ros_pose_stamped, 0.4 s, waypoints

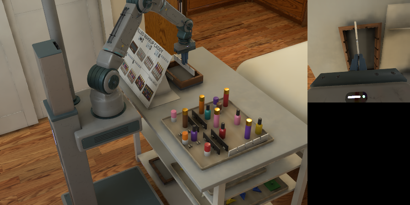R 587 237 110, 0 0 -100, -100 -3 0, 3. Camera -311 -1345 1161, 33 74 -59, 90 -44 -5
pose: {position: {x: 0.5869, y: 0.2365, z: 0.1096}, orientation: {x: -0.717, y: 0.697, z: 0.002, w: 0.001}}
gripper: {position: 0.0027}

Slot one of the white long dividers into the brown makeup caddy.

pose: {position: {x: 0.5867, y: 0.2456, z: 0.1096}, orientation: {x: -0.718, y: 0.696, z: 0.001, w: 0.002}}
gripper: {position: 0.0000}
